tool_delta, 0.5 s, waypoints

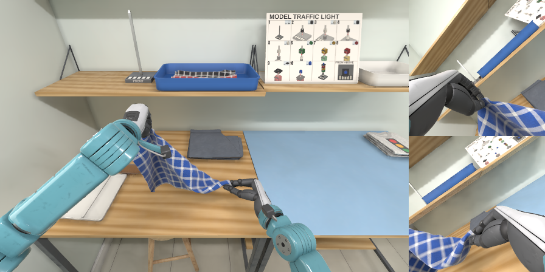R 77 453 388, -86 23 45, 46 -3 89, 0, tips 14 40 125, 20 50 125, 3 48 125. L -165 281 447, -7 78 62, 10 62 -78, 0, tips 15 -41 123, 21 -54 125, 4 -56 124. Base. Head 0 34. Camera 1433, 0 56 83, 100 0 0

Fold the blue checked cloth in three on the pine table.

R519516488504481490500t503518493i500489496m501496497 L491516521495508501500t501494498i499505498m500500500 B500500500 E501500
